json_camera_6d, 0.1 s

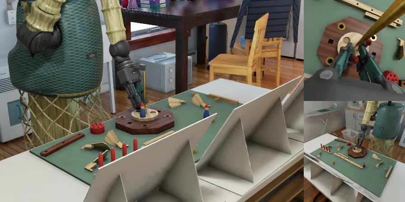R -48 3 1777, 36 93 -2, -68 25 -69, 23. Base. Camera 702, -2 -94 -34
{"arm": {"position": [-0.048, 0.003, 1.777], "rotation": [0.637, -0.265, -0.724, -0.681, 0.248, -0.690], "gripper": 0.023}, "base": [0.000, 0.000, 0.000]}

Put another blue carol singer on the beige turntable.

{"arm": {"position": [-0.048, 0.003, 1.777], "rotation": [0.636, -0.271, -0.723, -0.681, 0.245, -0.690], "gripper": 0.015}, "base": [0.000, 0.000, 0.000]}
